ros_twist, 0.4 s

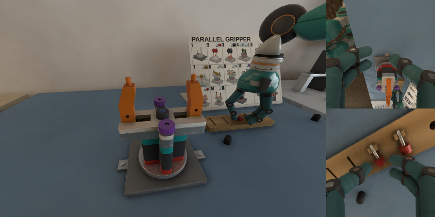R 456 -311 39, 0 0 -100, -44 -90 0, 26, tips 0 -22 146, 12 21 147, -12 21 147. L 342 253 224, 0 -31 -95, 100 -7 2, 26, tips 0 22 145, 12 -21 146, -12 -21 146. Base. Head -9 30. Camera 197 -15 249, 85 -14 -51, -16 -99 0

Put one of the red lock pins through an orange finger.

right_twist: {linear: {x: 0.000, y: 0.000, z: -0.009}, angular: {x: 0.00, y: 0.00, z: 0.00}}
right_gripper: {position: 0.019}
right_thumb: {thumb_x: 0.000, thumb_y: 0.013, thumb_z: 0.000}
right_index: {index_x: 0.000, index_y: -0.013, index_z: 0.000}
right_middle: {middle_x: 0.000, middle_y: -0.015, middle_z: 0.000}
left_twist: {linear: {x: 0.000, y: 0.000, z: 0.000}, angular: {x: 0.00, y: 0.00, z: 0.00}}
left_gripper: {position: 0.025}
left_thumb: {thumb_x: 0.000, thumb_y: 0.000, thumb_z: 0.000}
left_index: {index_x: 0.000, index_y: 0.000, index_z: 0.000}
left_middle: {middle_x: 0.000, middle_y: 0.000, middle_z: 0.000}
cmd_vel: {linear: {x: 0.000, y: 0.000}, angular: {z: 0.000}}
head: {pan: 0.00, tilt: 0.00}
